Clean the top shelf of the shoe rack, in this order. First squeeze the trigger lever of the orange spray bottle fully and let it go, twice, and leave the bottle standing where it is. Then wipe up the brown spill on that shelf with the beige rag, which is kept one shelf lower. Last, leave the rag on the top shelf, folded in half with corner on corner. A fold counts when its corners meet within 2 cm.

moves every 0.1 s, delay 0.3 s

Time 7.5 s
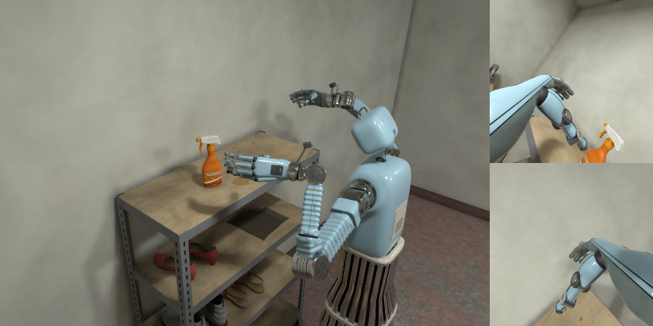C527 R564649699407532482481500598108t516523626i525655627m507655627r489656622l472656603e664681700 L502649545451518585587522545108t516477626i525345627m507345627r489344622l472344603e554716487

hold
R500498500 L501498500
R501493500e504490499 L501493500e494496505
R501486499e507482498 L501487499e491492509
R501481499e506477497 L501481499e492486509
R501477500e505475497 L501477500e492481507
R501473500e503473497 L500473500e491476507
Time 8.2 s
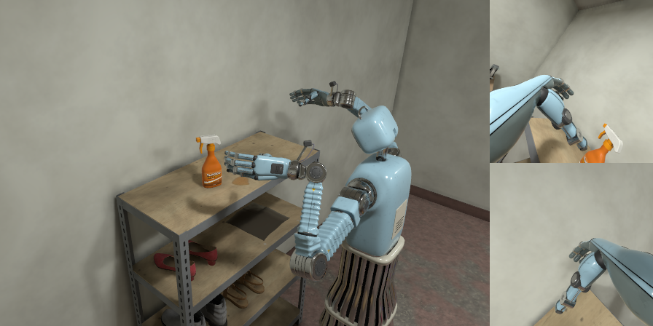C527 R564647699407532482481500598108t516523626i525655627m507655627r489656622l472656603e664680700 L502646545451518585587522545108t516477626i525345627m507345627r489344622l472344603e553715488

R500474500e502474498 L500474500e493476506
R500476500e502476498 L500477500e495478504
R500480500e502479498 L500480500e497482504
R501481500e503480499 L500480500e497482504
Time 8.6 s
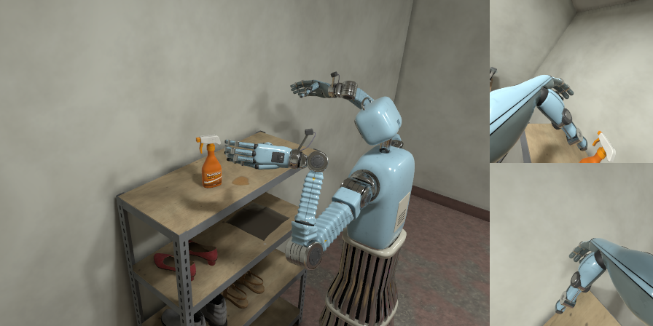C527 R564636699407532482481500598108t516523626i525655627m507655627r489656622l472656603e666668699 L502635545451518585587522545108t516477626i525345627m507345627r489344622l472344603e549706492

R501481500e503479499 L500480500e497482504
R500480500e502479499 L500480500e497482504
R500480500e502479499 L500480500e497482504
R500480500e502478499 L500479500e496481505
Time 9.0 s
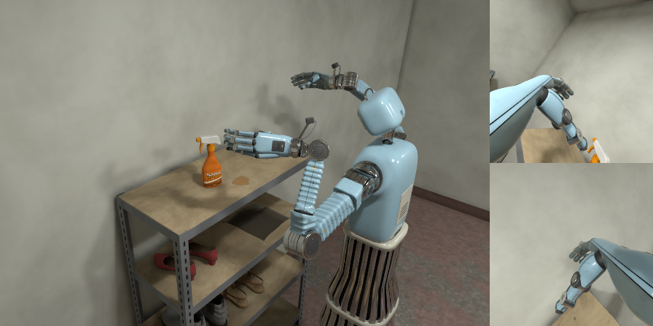C527 R564626699407532482481500598108t516523626i525655627m507655627r489656622l472656603e667656698 L502625545451518585587522545108t516477626i525345627m507345627r489344622l472344603e547695494

R500480500e502478499 L501479500e496481505
R500479500e502478499 L501480501e496481505
R500480500e502480499 L500481501e496482506
R500482501e502481499 L500481500e495484507
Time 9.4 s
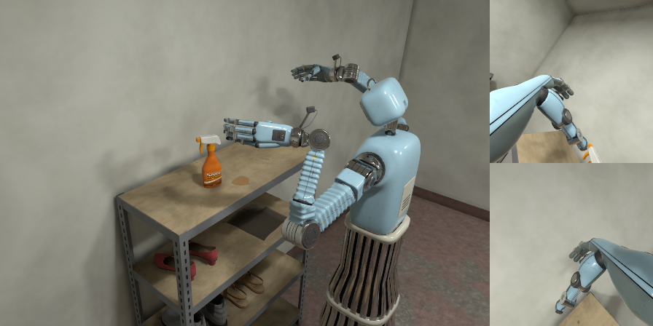C527 R564617699407532482481500598108t516523626i525655627m507655627r489656622l472656603e668646697 L502616545451518585587522545108t516477626i525345627m507345627r489344622l472344603e545686496

R500485501e503482500 L500485500e496487508
R501490500e504486500 L500491500e497493509
L500496500e496498509
hold
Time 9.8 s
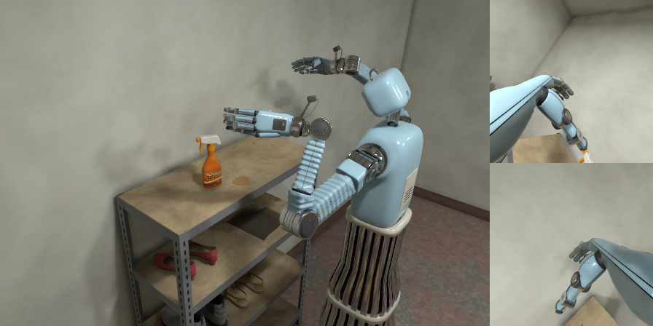C527 R564609699407532482481500598108t516523626i525655627m507655627r489656622l472656603e668639697 L502609545451518585587522545108t516477626i525345627m507345627r489344622l472344603e544680498

hold
R500499500
hold
L498499502499500499500
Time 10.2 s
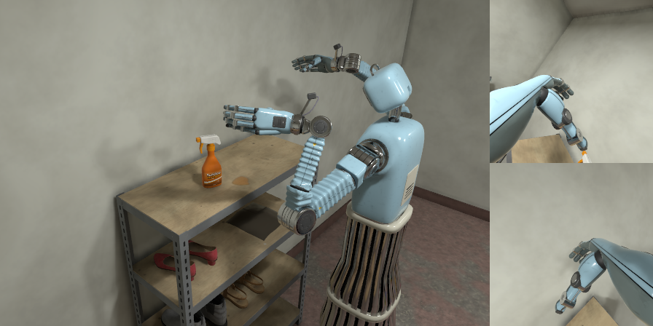C527 R564608699407532482481500598108t516523626i525655627m507655627r489656622l472656603e670636697 L502608545451518585587522545108t516477626i525345627m507345627r489344622l472344603e543679502

L488501509497502496500
L477505516495503492500
L470512523493501489500
L471518528492500487500
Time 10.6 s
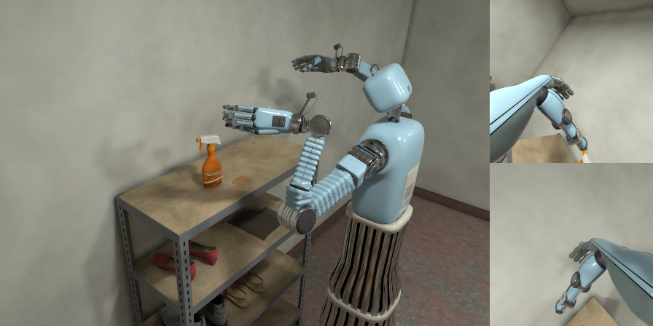C527 R564608699407532482481500598108t516523626i525655627m507655627r489656622l472656603e669636697 L501607546452520585587521544108t516477626i525345627m507345627r489344622l472344603e542678501

L481524532492498487500
L490528533492497488500
L490531531493498487500e496477499
L485533528494500487500e497480500
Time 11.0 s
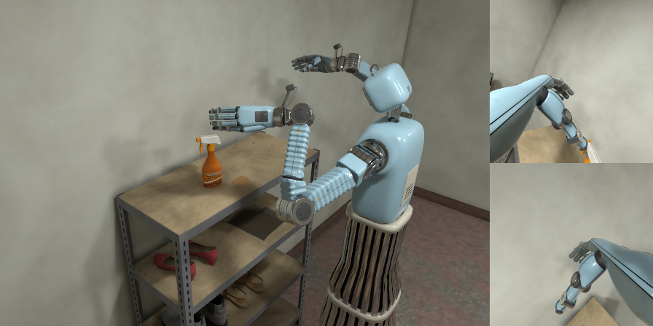C527 R564608699407532482481500598108t516523626i525655627m507655627r489656622l472656603e669636697 L488616559459540582591508541108t516477626i525345627m507345627r489344622l472344603e540668500

L483536524494498488500e496485502
L484539522495496488500
L486539524495495489500
L487537526495494490500e491477510
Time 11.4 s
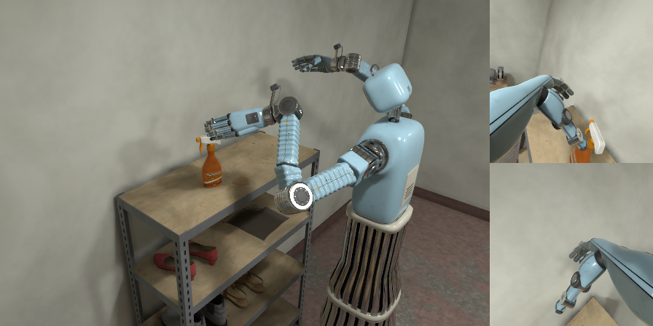C527 R564608699407532482481500598108t516523626i525655627m507655627r489656622l472656603e669636697 L483630570465553577590497543108t516477626i525345627m507345627r489344622l472344603e539661500

L487536527495494491500e487483518
L487533526495495492500e482500530
L488523525497497495500e484507528
L491513521e490506520
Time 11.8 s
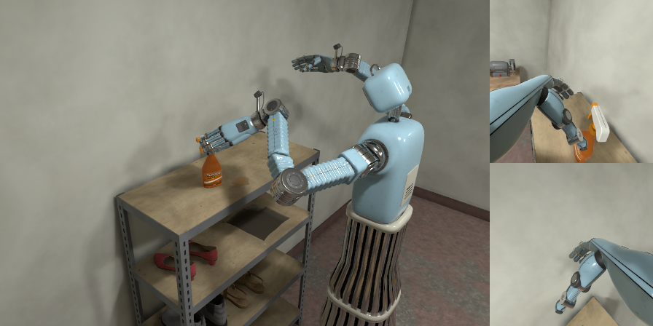C527 R564608699407532482481500598108t516523626i525655627m507655627r489656622l472656603e669636697 L477647580468565569584486552108t516477626i525345627m507345627r489344622l472344603e535653504

L496506511e495507511
L500501503e499502502
Le500501499
hold
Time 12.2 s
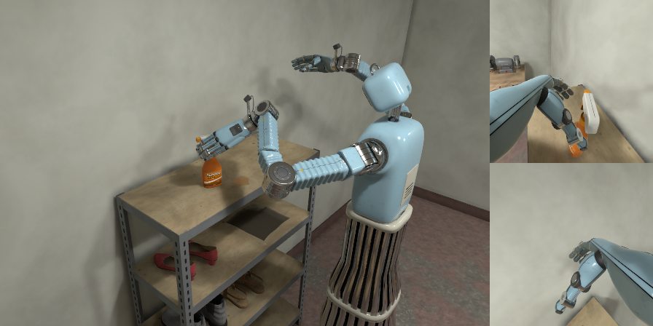C527 R564608699407532482481500598108t516523626i525655627m507655627r489656622l472656603e670635697 L472657590470569565581483556108t516477626i525345627m507345627r489344622l472344603e528655516

hold
hold
L500500501
L497503509500502500500
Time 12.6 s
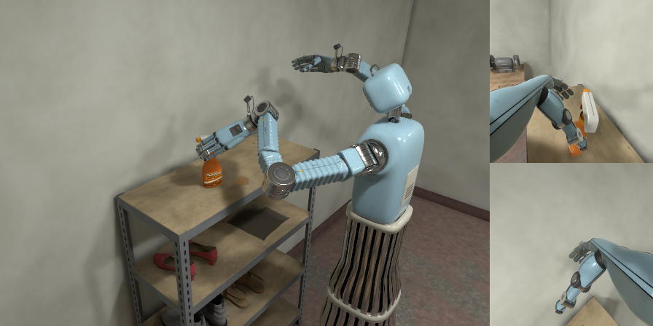C527 R564608699407532482481500598108t516523626i525655627m507655627r489656622l472656603e669636697 L472657590470569566582483555108t516477626i525345627m507345627r489344622l472344603e528655516

L493505518500503500500
L492507519
L493508517
L494507514
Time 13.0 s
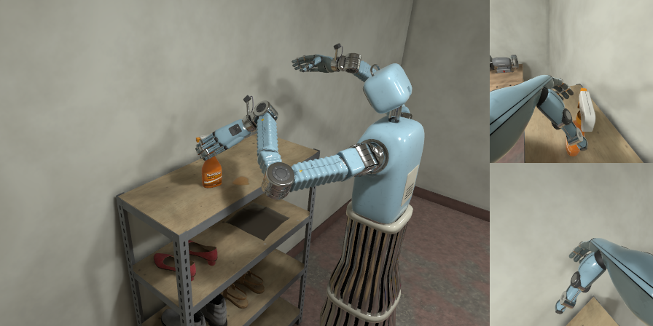C527 R564608699407532482481500598108t516523626i525655627m507655627r489656622l472656603e669636697 L471658593471569566583483554108t516477626i525345627m507345627r489344622l472344603e528655518

L495506511
L497504507
hold
hold
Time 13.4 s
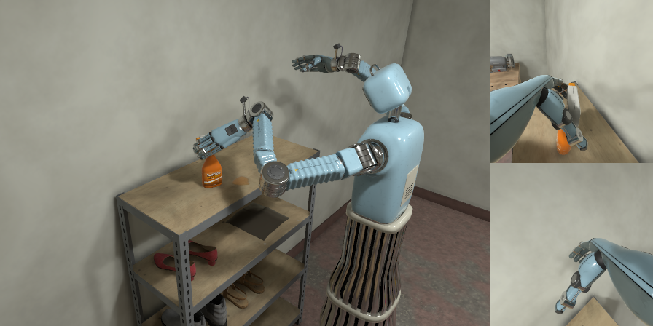C527 R564608699407532482481500598108t516523626i525655627m507655627r489656622l472656603e669636697 L468661601471569566583483553108t516477626i525345627m507345627r489344622l472344603e525659526

hold
hold
Lt500495500i500506500m500506500r500506500l500503503
Lt500491502i500512500m500512500r500512500l500509503
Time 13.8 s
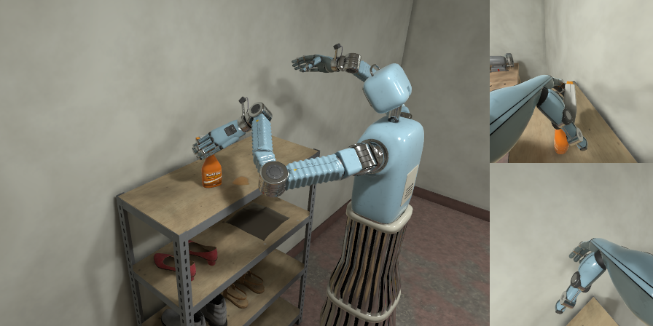C527 R564608699407532482481500598108t516523626i525655627m507655627r489656622l472656603e669636697 L467662601471569566583483553108t516477626i525345627m507345627r489344622l472344603e525659526

Lt500490501i500512500m500512500r500512500
Lt500490500i500497500m500512500r500512500l500512500
Lt500488500i500492500m500498500r500512500l500511499
L501500500r500511500l500510499
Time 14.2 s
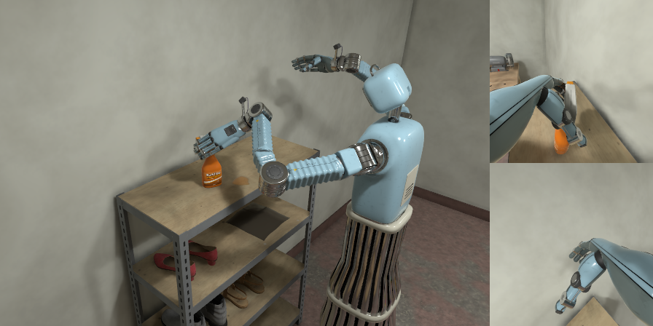C527 R564608699407532482481500598108t516523626i525655627m507655627r489656622l472656603e669636697 L467662601471569566583483553097t516469628i525356627m506355627r489355622l472353607e525659526

Lr500505500l500504499
Lt500500501i500503501m500507501r500492500l500492500
Lt500499502i500509503m500514501
Lt500492502i500514504m500516501
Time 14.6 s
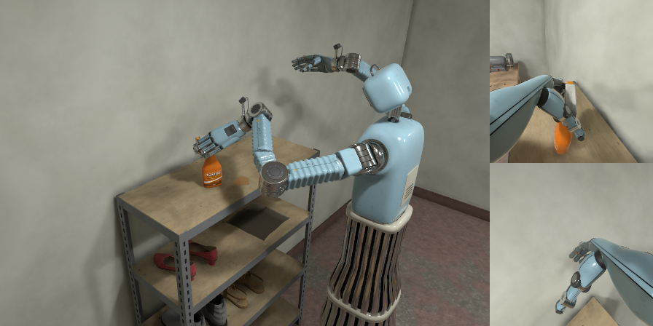C527 R564608699407532482481500598108t516523626i525655627m507655627r489656622l472656603e669636697 L468662601471569567583483553095t516461628i525348627m507351627r489368622l472365606e525659526

Lt500488500i500511502
Lt500487501i500505500
Lt500489500m500511500r500501500l500501500
Li500502500
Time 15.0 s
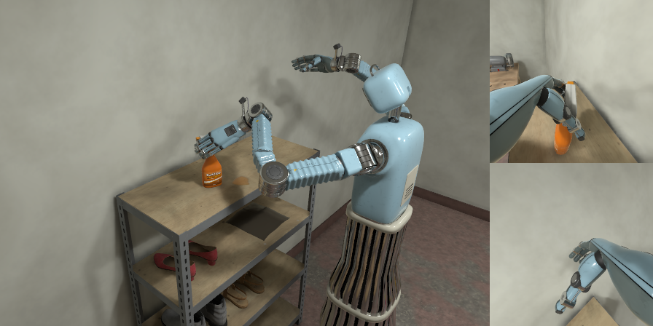C527 R564608699407532482481500598108t516523626i525655627m507655627r489656622l472656603e669636697 L468662601471569566583483553083t516459630i524360631m506358628r489359622l472356606e525659526

Li500503500m500511500
Lr500501500l500501500
hold
L500498499t499492500i500503501m501511500r500501500
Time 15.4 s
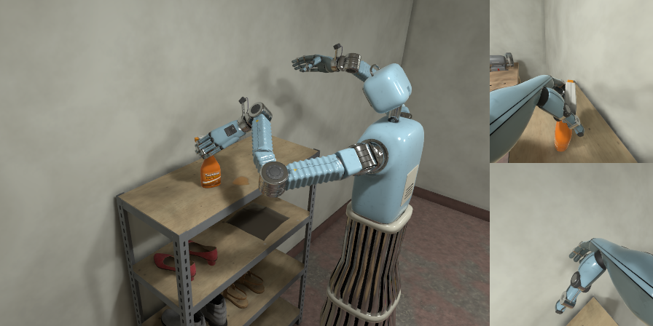C527 R564608699407532482481500598108t516523626i525655627m507655627r489656622l472656603e669636697 L468662601472569567583483553079t517455630i524360630m506359628r489360622l472357606e525659526

hold
L501498499
L501498499
hold
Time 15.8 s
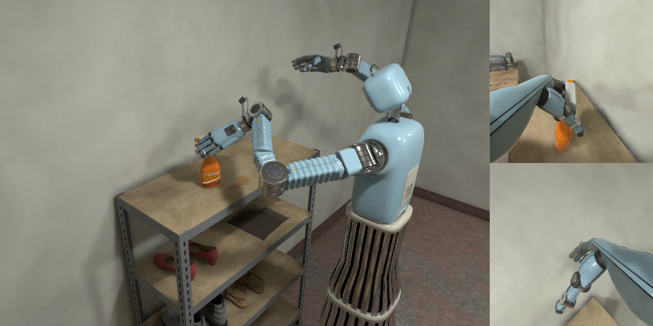C527 R564608699407532482481500598108t516523626i525655627m507655627r489656622l472656603e669636697 L467662601472569567583483553079t516455629i524360629m506360628r489360622l472358606e525659526

hold
Lt500496500i500502500m500505500
Lt501500500i499500500m500500501
Lt500501501i500498500m500498500r500498500l500498500
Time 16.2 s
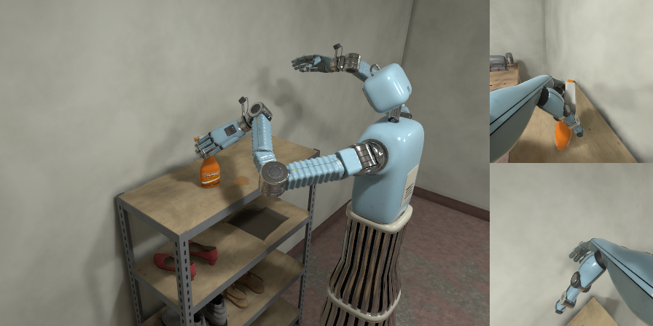C527 R564608699407532482481500598108t516523626i525655627m507655627r489656622l472656603e669636697 L467662601472569567583483553078t516455629i524360630m506360628r489360622l472358606e525659526

Lt500502499i500496500m500498500r500495500l501498501
Lt500507499i501494500m500495500r500489500l500491500
Lt501508498i501492499m501496500
Lt501516497i501492498m501498500l499492497
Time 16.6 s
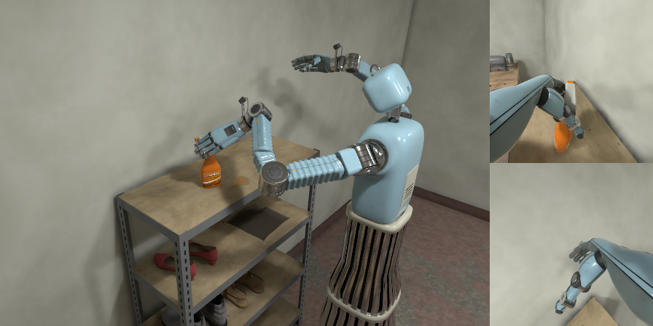C527 R564608699407532482481500598108t516523626i525655627m507655627r489656622l472656603e669636697 L467661601471569567583483553087t515459629i524357629m506353627r489358622l472356607e525659526

Lt500511498i501494498l500499500
Lt500506499i501496498l501500500
Lt500500499l501501501
Lt500500499m500501500
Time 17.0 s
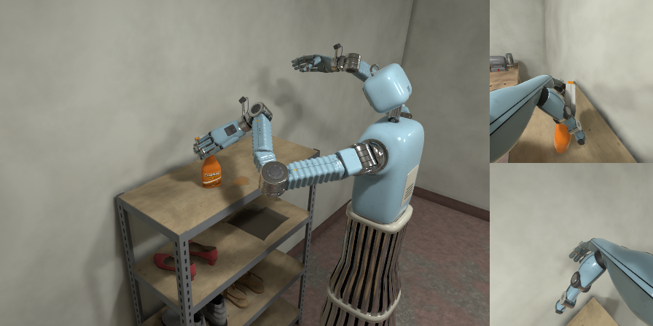C527 R564608699407532482481500598108t516523626i525655627m507655627r489656622l472656603e669636697 L468661601471569567583483553108t516473627i525348628m507349627r489349622l472346605e525659526

Lt500499500i500501500
Li500503500
Li500503501
hold
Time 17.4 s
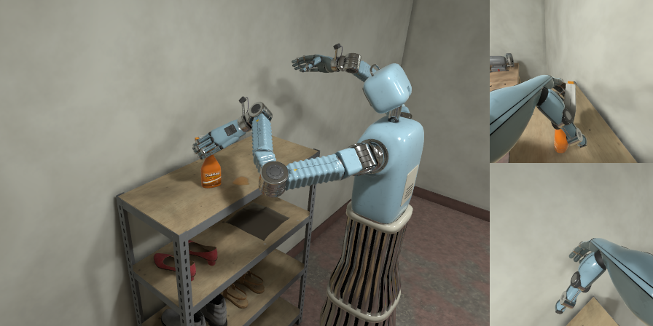C527 R564608699407532482481500598108t516523626i525655627m507655627r489656622l472656603e669636697 L468661601471569566583483553108t516473626i525346627m507349627r489349622l473347606e525659526

L501500501
hold
Li500501500
hold
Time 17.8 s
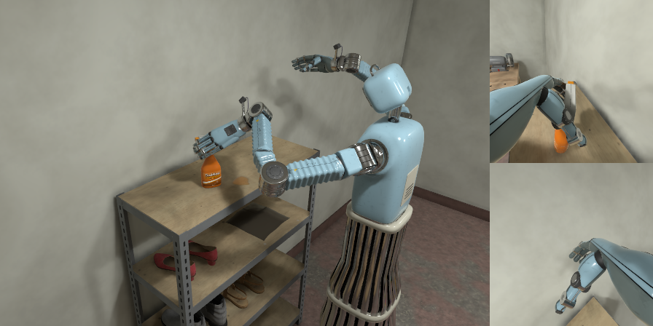C527 R564608699407532482481500598108t516523626i525655627m507655627r489656622l472656603e669636697 L468661601471569566583483553107t516472627i525349627m507349627r489349622l473347606e525659526

L501500500m499501500
Lt500497501i500506500m499500500r500506500l500503501
Lt500494503i500512500r500512500l500512501
Lt500490500i500512500r500512500l500512500
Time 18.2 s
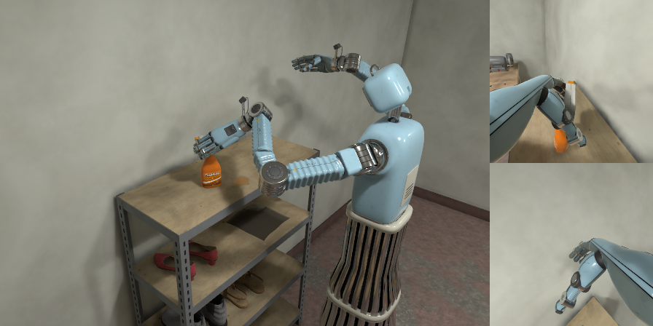C527 R564608699407532482481500598108t516523626i525655627m507655627r489656622l472656603e669636697 L468661601471569566583483553106t516472627i525350627m507349627r489349622l473347606e525659526

Lt500487500i500498500r500512500l499509498
Lr500505500l499505499
Lr500505500l500504499
Lt500497498r500503500l500504500
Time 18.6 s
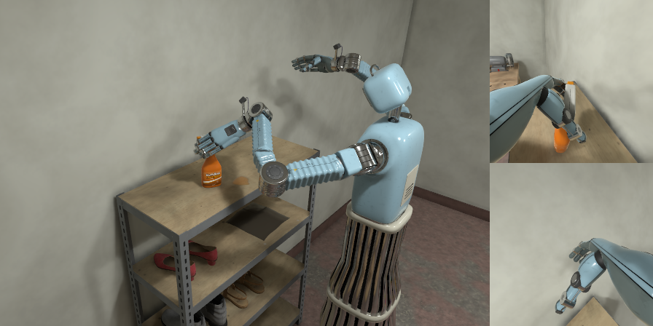C527 R564608699407532482481500598108t516523626i525655627m507655627r489656622l472656603e669636697 L468661601471569566583483553091t516462628i525359627m506349627r489363622l473361607e525659526

Lt500501499r500497500l501500500
Lt500502502i499506502m500504501r500489500l500489500
Lt500495502i499512502m500507501
Lt500488502i499514503m500508501
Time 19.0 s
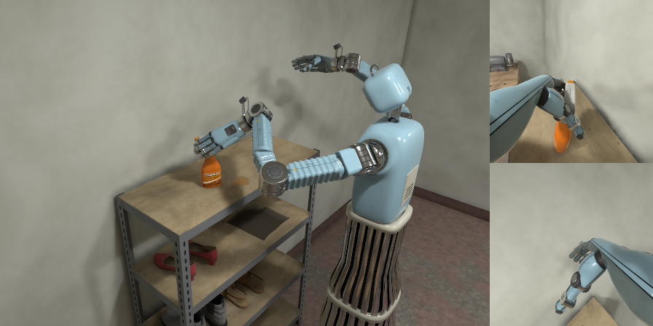C527 R564608699407532482481500598108t516523626i525655627m507655627r489656622l472656603e669636697 L468662601471569567583483553094t516460628i525352627m506348627r489367622l472365606e525659526

Lt500488501
Lt501488499i500510501m500505500r500501500l500501500
hold
Lm501504500
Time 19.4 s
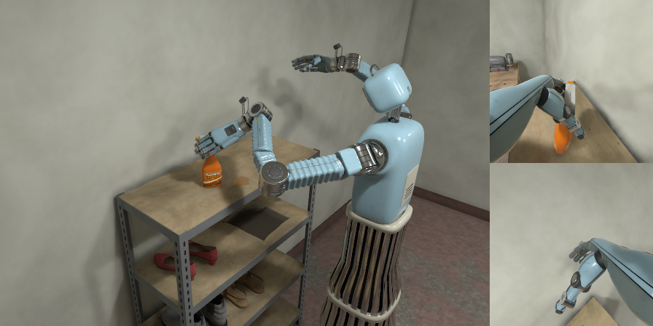C527 R564608699407532482481500598108t516523626i525655627m507655627r489656622l472656603e669636697 L468661601471569567583483553082t516455630i525359629m506354628r489357622l472354606e525659526

Li499510501r500501500l500501500
Lt500486500i499515500m501508500r500505500l500505500
Li499515501
L500499499
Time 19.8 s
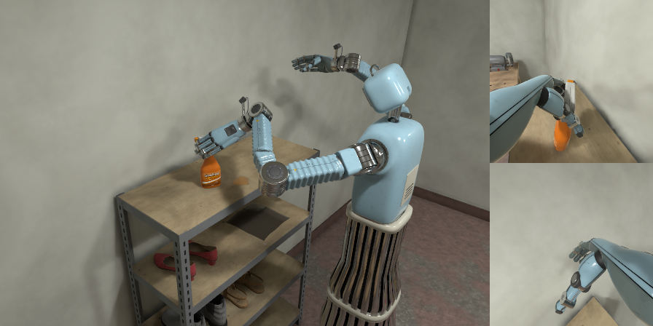C527 R564608699407532482481500598108t516523626i525655627m507655627r489656622l472656603e669636697 L468662601472569567583483553083t516456628i525359628m506354628r489358622l472356606e525659526

hold
hold
L500499499
hold
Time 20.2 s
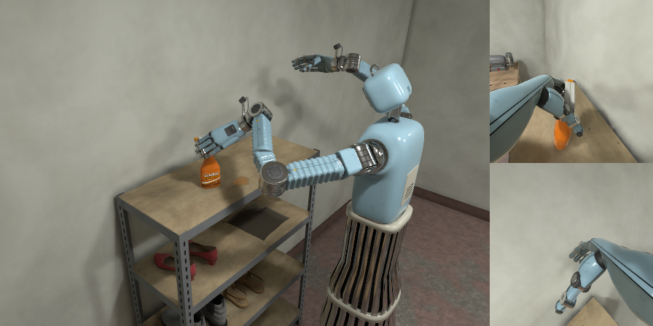C527 R564608699407532482481500598108t516523626i525655627m507655627r489656622l472656603e669636697 L468662601472569567583482553079t516455628i525361627m506357627r489363622l472360606e525659526

Lt500493501i500507501m500503500
Lt501500500i500500501m500500501
Lt500502500i500498500m500498500r500498500l500498500
Lt500504499i500497500m500497500r500495500l500497500
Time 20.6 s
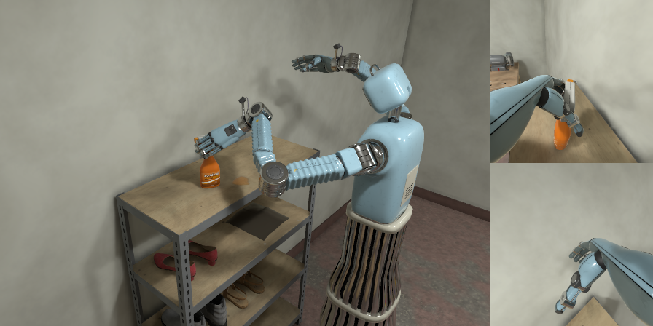C527 R564608699407532482481500598108t516523626i525655627m507655627r489656622l472656603e669636697 L468662601472569567583482553080t516455628i525361627m506357627r489363622l472360606e525659526

Lt500509500i500492500m500493500r500488500l500490500
Lt500520497i500489500m500492500r500488500l499483494
Lt500524496i500489500m500493500r500491500l500491498
Lt500513498i500490499m500497500r500493500l501499501
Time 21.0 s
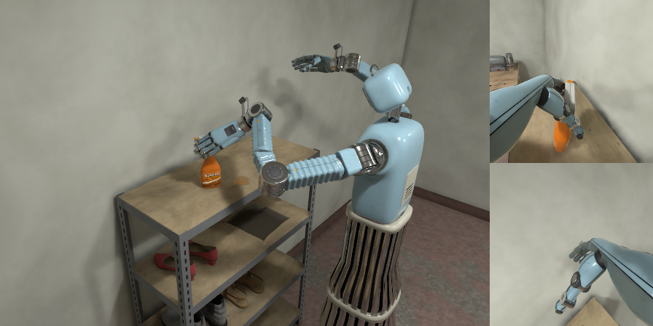C527 R564608699407532482481500598108t516523626i525655627m507655627r489656622l472656603e669636697 L467661601471569567583483553091t516460628i525356627m506350627r489359622l472357606e525659526

Lt500502500i500493499m500501500r500495500l501502502
Lt500496501i500501500l500499499
Li500504501
hold
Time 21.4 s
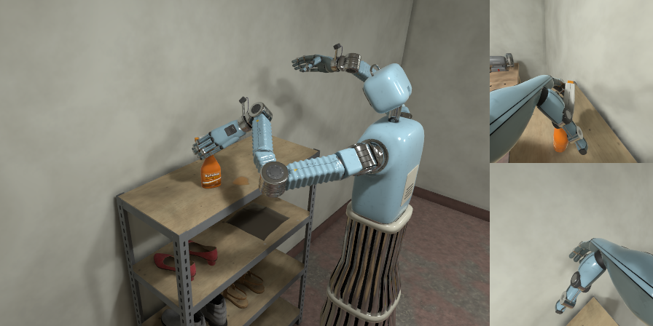C527 R564608699407532482481500598108t516523626i525655627m507655627r489656622l472656603e669636697 L468661601471569566583483553108t516481625i525341627m506343627r489346623l472346604e525659526

Li500502500
Ll500500501
hold
hold
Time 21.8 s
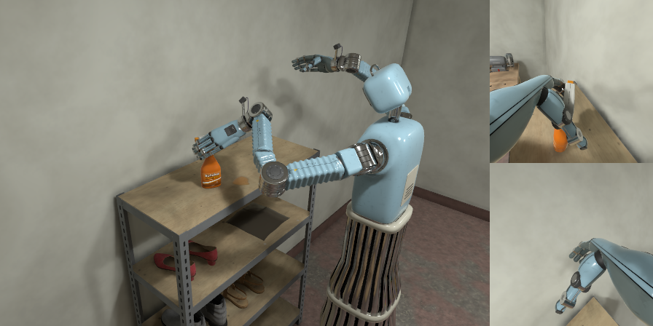C527 R564608699407532482481500598108t516523626i525655627m507655627r489656622l472656603e669636697 L468661601471569566583483553108t516476627i525344627m506345627r489344623l472344603e525659526

hold
Ll500499499
hold
hold
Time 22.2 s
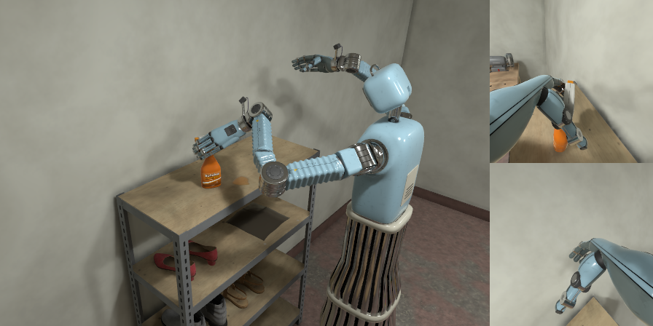C527 R564608699407532482481500598108t516523626i525655627m507655627r489656622l472656603e669636697 L468661601471569566583483553108t516476627i525345627m506345627r489344623l472346604e525659526

L504496493t500501500
L509491484
L512487476
L513485473e510485472
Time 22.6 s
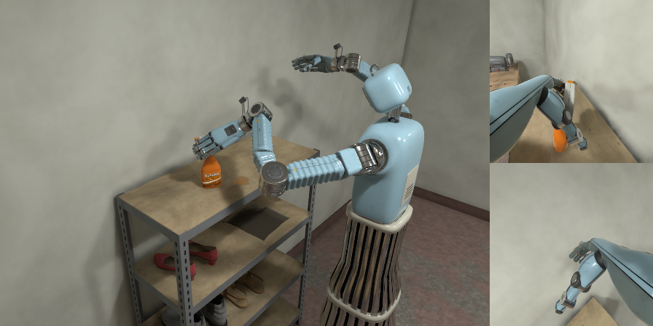C527 R564608699407532482481500598108t516523626i525655627m507655627r489656622l472656603e669636697 L468661600471569566583483553108t516477626i525345627m506345627r489344623l472346605e525659525

L512486474e511485473
L510488479
L506494488
L502498496
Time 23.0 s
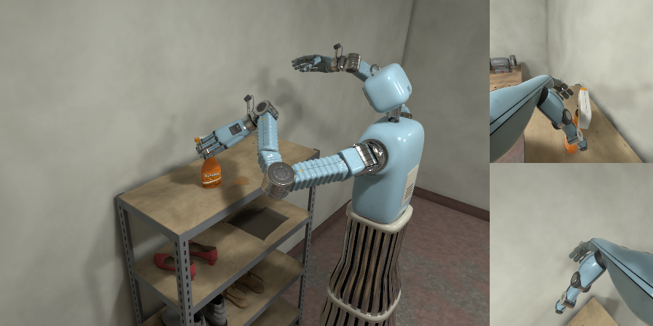C527 R564608699407532482481500598108t516523626i525655627m507655627r489656622l472656603e669636697 L473655589471569567583483553108t516477626i525345627m506345627r489344623l472346605e529653514

hold
hold
hold
L501500500i499500500m500508502r500502500
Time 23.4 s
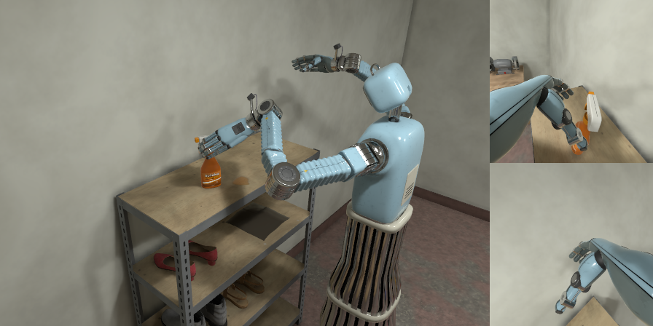C527 R564608699407532482481500598108t516523626i525655627m507655627r489656622l472656603e670636697 L475653586471569566583483553108t516477626i525345627m506345627r489344623l472346605e531652511

Li496500500m499532499r499525504l500508505
Li493500500m499569481r500567491l503542514
Li493500500m500569465r501579466l508581495
Lm501547458r501559450l507578459
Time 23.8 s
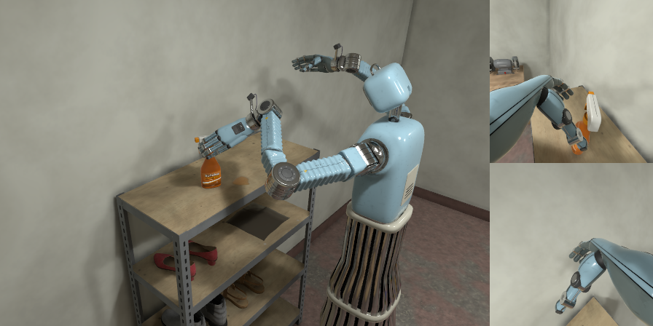C527 R564608699407532482481500598108t516523626i525655627m507655627r489656622l472656603e670636697 L475653586471569566583483553108t516477626i524345627m506350628r489346623l472346605e531652511

Lr501525465l503544447
Lm501506488r501508482l500511463
Lt500500499m501502496r501502494l501501489
Lt500501499r501501497l501500497
